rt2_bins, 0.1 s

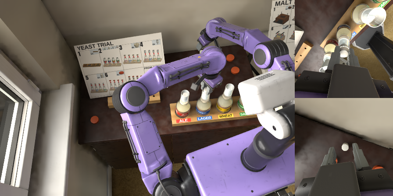R 729 -196 87, 33 9 -94, 26 -97 0, 44. L 407 -54 238, 0 0 -100, -96 -27 0, 21. Base. Camera -49 258 1193, 47 -6 -88, -33 -94 -11

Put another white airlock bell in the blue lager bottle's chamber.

0 128 128 128 128 128 128 137 128 128 128 128 128 128 255 128 128 128
